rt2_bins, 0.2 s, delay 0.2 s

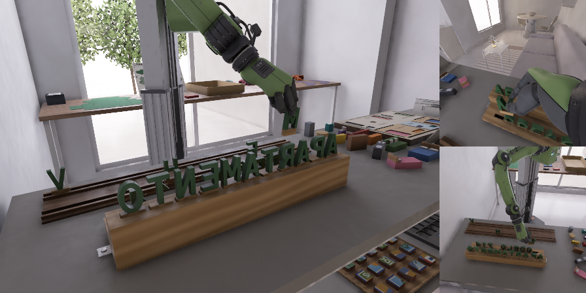R 424 -581 192, 33 42 -84, 68 -73 -9, 2, tips 15 34 125, 16 58 126, 6 44 72, -10 40 64. Base. Camera 385 -1235 321, -18 93 -32, 98 18 -3

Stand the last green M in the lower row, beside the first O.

0 132 134 131 125 127 126 255 128 128 128 128 128 128 128 128 128 128 128 128 128 128 128
